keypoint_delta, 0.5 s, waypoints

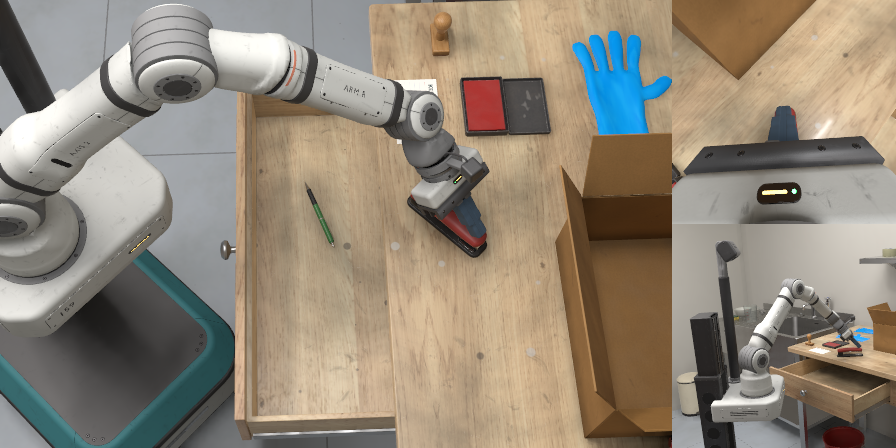R 221 1333 620, 48 76 -44, -68 1 -73, 0. Camera 1566, 0 90 43, 100 0 0

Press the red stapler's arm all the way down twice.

R501527499498502502498502502
